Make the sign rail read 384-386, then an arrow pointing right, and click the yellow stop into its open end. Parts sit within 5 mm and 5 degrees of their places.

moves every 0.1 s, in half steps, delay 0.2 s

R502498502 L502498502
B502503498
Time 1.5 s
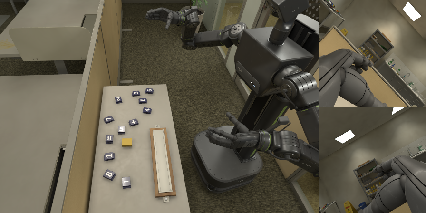C547 R503600471450508414419460543081t513490603i518589604m503590605r489590602l476588586e555664546 L553623351431497572572505569080t513510603i518411604m503411605r489410602l476412586e664665341

B509510494
B518519489
B527528484
B534536479
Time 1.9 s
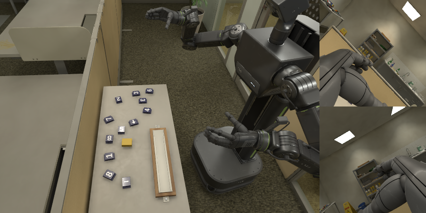C547 R503599470449508414419460544081t513490603i518589604m503590605r489590602l476588586e555664544 L551622350432497573573505568080t513510603i518411604m503411605r489410602l476412586e662665339

B539542476
B542545474
B543546473
B543545473
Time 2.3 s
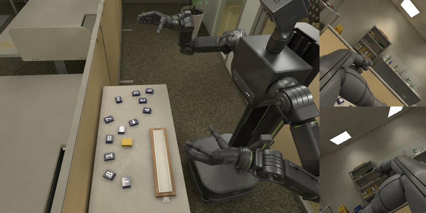C547 R493600459444509418422460549081t513490603i518589604m503590605r489590602l476588586e551664532 L533623336436497577577505564080t513510603i518411604m503411605r489410602l476412586e646665320

B540543475
B535538478
B529531482
B521522487
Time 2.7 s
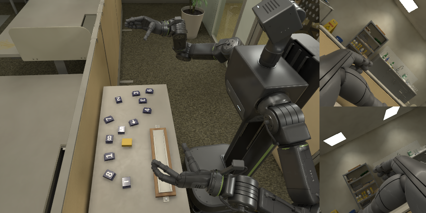C547 R481600446438509422426460554081t513490603i518589604m503590605r489590602l476588586e545664515 L512623321443497582582505557080t513510603i518411604m503411605r489410602l476412586e623665296

B512513493
hold
hold
hold
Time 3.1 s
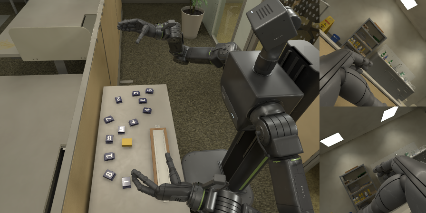C547 R475600441435509424428460557081t513490603i518589604m503590605r489590602l476588586e541664507 L502623315446497584584505555080t513510603i518411604m503411605r489410602l476412586e610665285

hold
hold
hold
Ri499500500m500489500r500496501
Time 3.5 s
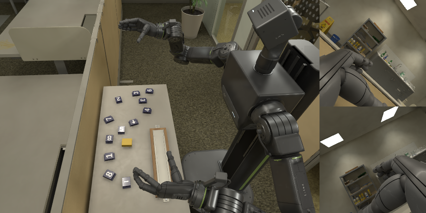C547 R476599442435508424428460557081t513490603i518589604m503590605r489590602l476588586e541664506 L503622316445497584584505555080t513510603i518411604m503411605r489410602l476412586e610665285

Ri497500500m500467492r500476499l501487505
Ri496500500m501452473r501449481l504461502
Ri496500500m502460461r502450459l506447481
Rm502479466r503470456l505459462
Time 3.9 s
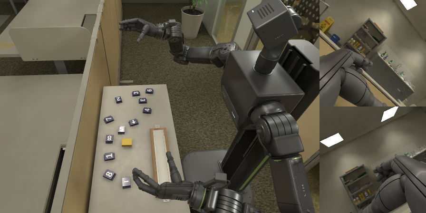C547 R476599442435509424428460557076t513490603i516589604m503567602r489575603l477581589e541664506 L503622316445497584584505555080t513510603i518411604m503411605r489410602l476412586e610665285

Rl503483464
Rm500499493r500500489l501498482
hold
Rl501500498
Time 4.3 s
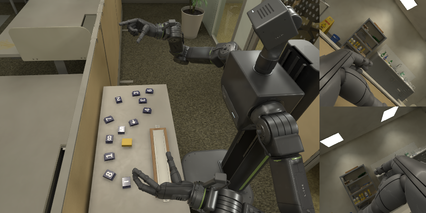C547 R476599442435509424428460557060t513489603i513588604m505537564r491534558l482532554e541664506 L503623316445497584584505555080t513510603i518411604m503411605r489410602l476412586e610665285

R500506498506500500500r500500499
R498520492520498499500e504494508
R492542484538496495500l500500499e508490514
R489564478558492494500l500500499e511484520
R487588476576486492500e515476526
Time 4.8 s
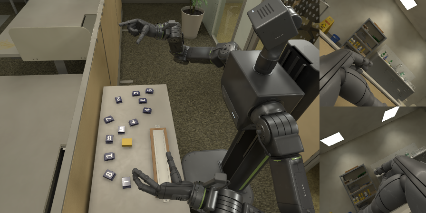C547 R476601441435511424428458555060t513489603i513588604m505537562r492534556l483532551e541664507 L503623316445497584584505555080t513510603i518411604m503411605r489410602l476412586e610665284

R489612478592480491500e519468533
R492632486606474491500e525464541
R498646498614466491500e529460543
R506656514616458491500e533456545
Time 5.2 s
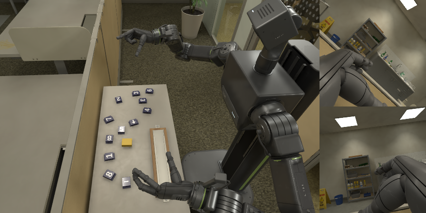C547 R474614438441542431423445532060t513489603i513588604m505537562r492534555l482532551e543661511 L503623316445497584584505555080t513510603i518411604m503411605r489410602l476412586e610665285

R513658530614450491500e537454545
R521656547610444493500
R526646561602438493500
R532634571590436493500
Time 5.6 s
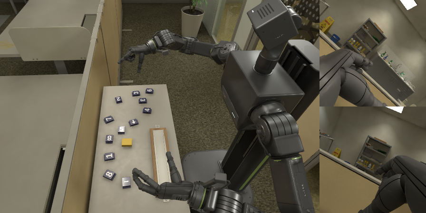C547 R474641439456580460419445479060t513489603i513588604m505537562r492534555l482532551e549654518 L503623316445497584584505555080t513510603i518411604m503411605r489410602l476412586e610665285

R534618575576436494500e539452533
R536602575564440494500e537456529
R534584571552446496500e535462525
R530568563540454497500e533470521
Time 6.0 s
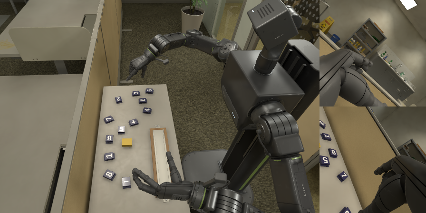C547 R479664450467594495434473430060t513489603i513588604m505537562r492534555l482532551e556647524 L503623316445497584584505555080t513510603i518411604m503411605r489410602l476412586e610665285

R526552553530462497500e526476515
R521536541520472499500
R513522526512482498500
hold
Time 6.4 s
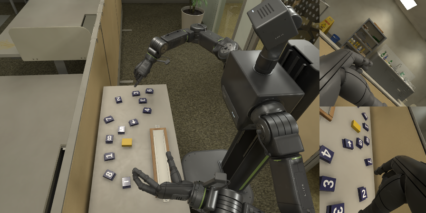C547 R484677461468594510456494411060t513489603i513588604m505537562r492534555l482532551e561641528 L503622316445497584584505555080t513510603i518411604m503411605r489410602l476412586e610665285

hold
R502500500502498500500
hold
R502498500
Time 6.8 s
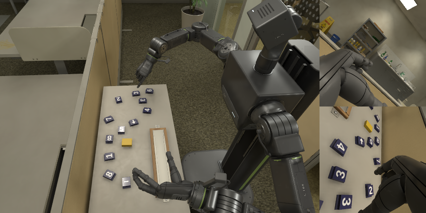C547 R485680465468594512463500407060t513489603i513588604m505537562r492534555l482532551e563640529 L503622316445497584584505555080t513510603i518411604m503411605r489410602l476412586e610665285

Ri500499500
R500498502500494500500t500506501i500494501
R498496506500484500500t500511501i500489501
R496506510500464500500t500512501i500490500
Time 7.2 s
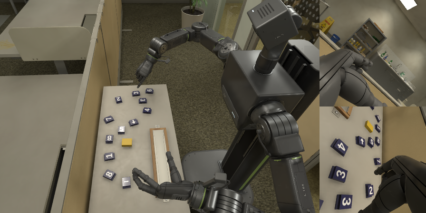C547 R485680465468594513463500407060t513489603i513587605m505537562r492534555l482532551e563640529 L503622316445497584584505555080t513510603i518411604m503411605r489410602l476412586e610665285

R492524516500444500500t500513500
R485546518500430500500t500512500i500493499
R481564519498424500500t500507500i500496500l500500499
R480570513498432500500t501524497i501476497m500500498r500500498l500500498
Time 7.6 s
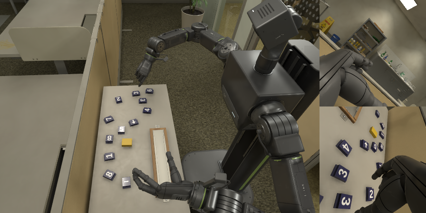C547 R484681466467594508479501402041t513502605i513574606m505537562r492534555l482532551e562641528 L503622316445497584584505555080t513510603i518411604m503411605r489410602l476412586e610665285

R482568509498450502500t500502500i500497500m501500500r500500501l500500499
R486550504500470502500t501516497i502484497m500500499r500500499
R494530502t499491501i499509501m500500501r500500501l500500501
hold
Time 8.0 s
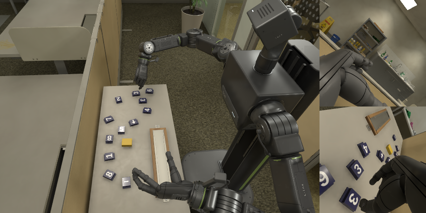C547 R481691468467594494516499401015t513520604i513558605m505537561r492534554l482532549e556648524 L503623316445497584584505555080t513510603i518411604m503411605r489410602l476412586e610665285

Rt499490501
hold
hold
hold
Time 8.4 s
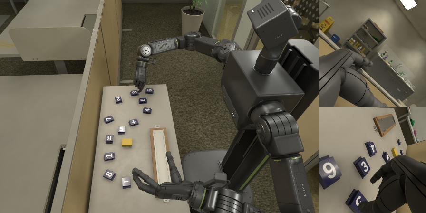C547 R480695468467594492522500403026t512513605i512566606m505537562r492534555l482532550e554651522 L503622316445497584584505555080t513510603i518411604m503411605r489410602l476412586e610665285

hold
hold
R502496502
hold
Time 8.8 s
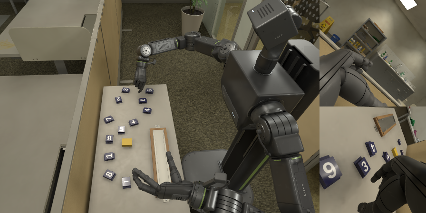C547 R480695468467594492522500403028t512512604i512567606m505537562r492534555l482532550e554651522 L503622316445497584584505555080t513510603i518411604m503411605r489410602l476412586e610665285

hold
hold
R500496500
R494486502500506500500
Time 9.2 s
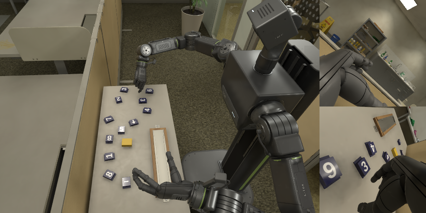C547 R480695468467594492522500402028t512511604i512567606m505537562r492534555l482532550e554650522 L503622316445497584584505555080t513510603i518411604m503411605r489410602l476412586e610665285

R482476505500512500500
R462474511500526502500
R441480516500538504500
R427496520500548504500
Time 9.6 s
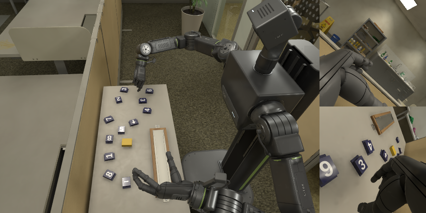C547 R478693469466594494518500402028t512511604i512567606m505537562r492534555l482532550e554650522 L503622316445497584584505555080t513510603i518411604m503411605r489410602l476412586e610665285

R423510522500548504500
R435520518500538504500
R452526513500526502500e478510483
R474520507
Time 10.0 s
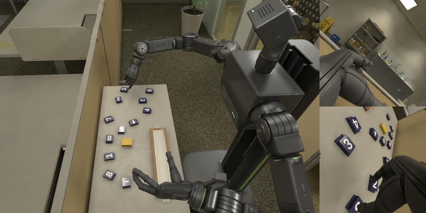C547 R466692472465593502494500400028t512511604i512567606m505537562r492534555l482532550e551651520 L503622316445497584584505555080t513510603i518411604m503411605r489410602l476412586e610665285

hold
R498504502
hold
hold
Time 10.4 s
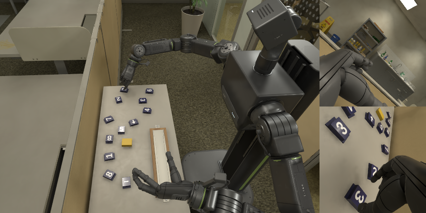C547 R462695474465593505486500401028t512511604i512567606m505537562r492534555l482532550e548652518 L503623316445497584584505555080t513510603i518411604m503411605r489410602l476412586e610665284

hold
R494516502
R488532502
R484542504
R486540504t500504500i500497499
R490530502500500502500t500510500i500491499
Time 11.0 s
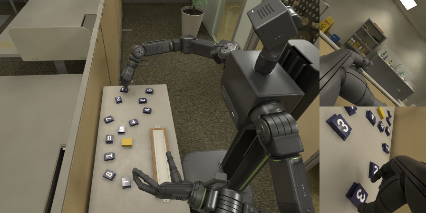C547 R461698474464593505486500401028t512511604i512567606m505537562r492534555l482532550e547653517 L503622316445497584584505555080t513510603i518411604m503411605r489410602l476412586e610665284

R494520502t500513500i500488500
Rt500512500i500488500
Rt501502500i501498500l500500499
Rt502503498i502496498m500500498r500500498l501500498
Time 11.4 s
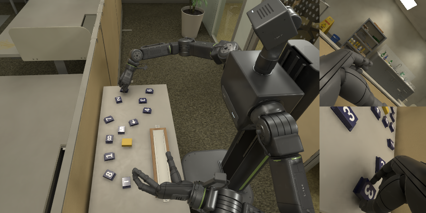C547 R459703474464593505486500401020t512517604i512562605m505537562r492534555l482532550e546656515 L503622316445497584584505555080t513510603i518411604m503411605r489410602l476412586e610665284

Rt502503498m500500497
Rt501509498i501490498r500500497l501500498
Ri500491499m500500497l500500498
R506490496
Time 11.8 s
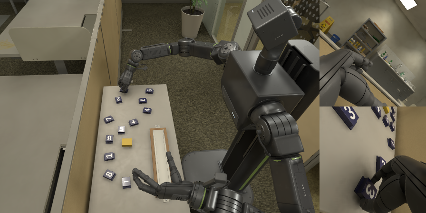C547 R458704474464593505486500401017t512519604i513560605m505537561r492534554l482532549e546656515 L503623316445497584584505555080t513510603i518411604m503411605r489410602l476412586e610665284

R510472488t501509499m500500497r500500498l500501498
R527454463500496500500
R550446429500494500500
R573448396500490500500
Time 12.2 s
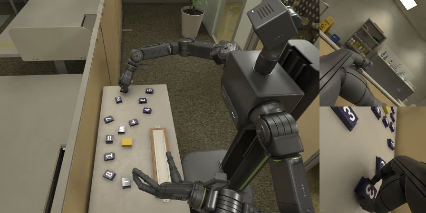C547 R459703474464593505486500401016t512519604i512560605m505537557r492534552l482533547e546656515 L503623316445497584584505555080t513510603i518411604m503411605r489410602l476412586e610665284

R592458373500488500500r500501499l500501499
R600468359500486500500
R604476353500486500500e488504490
R607482349498484500500
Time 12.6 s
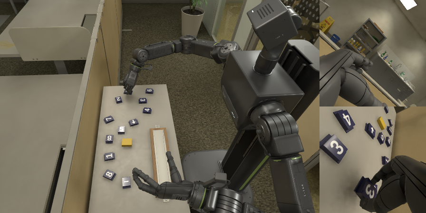C547 R468695460463593504490500400016t513519605i512560605m505537556r492534551l482534545e548653518 L503622316445497584584505555080t513510603i518411604m503411605r489410602l476412586e610665284

R609488349498484500500
R609494349498484498500
R606498351498484498500
R602504355498486500500
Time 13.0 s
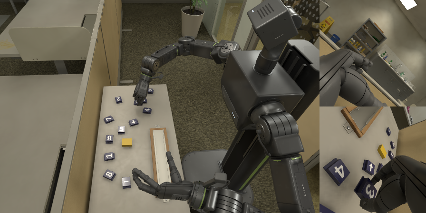C547 R484692436463593501498501400016t513519605i512560605m505537556r492535550l482534545e546655515 L503622316445497584584505555080t513510603i518411604m503411605r489410602l476412586e610665285

R598512361498486500500
R586518382498488500500
R565524412
R544522445
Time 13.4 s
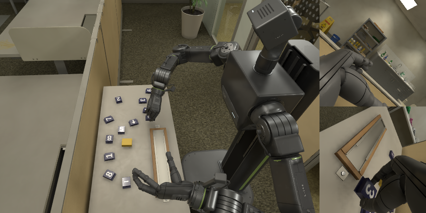C547 R500692411463593498506501400016t513520605i512560605m505537556r492535550l482534545e538663504 L503623315445497584584505555080t513510603i518411604m503411605r489410602l476412586e610665285

hold
R510506490
hold
hold
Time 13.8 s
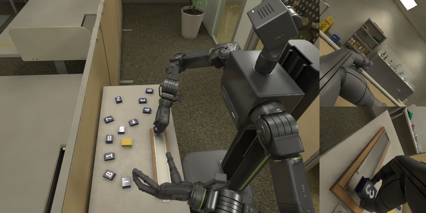C547 R509696399464593497510500400016t513520605i512560605m505537556r492535550l482534545e535669495 L503623315445497584584505555080t513510603i518411604m503411605r489410602l476412586e610665285

hold
hold
hold
R502500504
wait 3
R502508502500496500500
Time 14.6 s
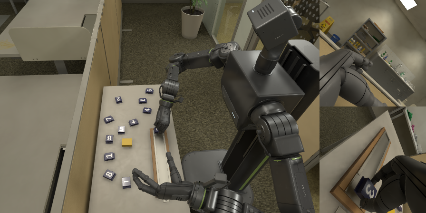C547 R509696399464593496510500400016t513520605i512560605m505537556r492535550l482534545e535669495 L503623315445497584584505555080t513510603i518411604m503411605r489410602l476412586e610665285

R500516502500494500500t500508498i502491498r500501499
R500520502
R500520502t500506499i501493499
R502514502t500502500i500498500r500499500
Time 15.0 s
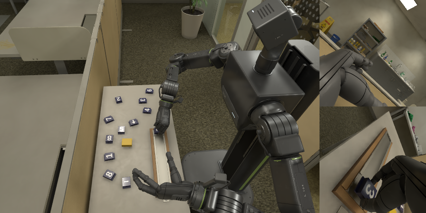C547 R509698399464593496512500401016t512519605i513559605m505537556r492535550l482534545e535670495 L503623315445497584584505555080t513510603i518411604m503411605r489410602l476412586e610665285

R502510502t501500500i499501500r500499501
Rt500499500i499502500
Rt500498500i499502500
Rt500498500i500502500
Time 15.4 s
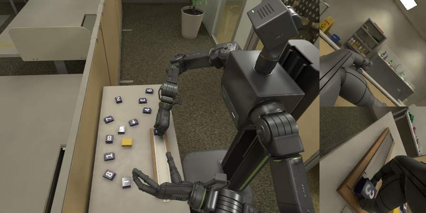C547 R509700399464593496513500401018t512518605i512561606m505537556r492534550l482534545e536670495 L503623315445497584584505555080t513510603i518411604m503411605r489410602l476412586e610665285

Rt500496500i500504500m500500501r500500501l500500501
Ri500503500m500500503r500500502l500499502
Rt500498500m500500505r500499504l500499503
R502500498i501500500
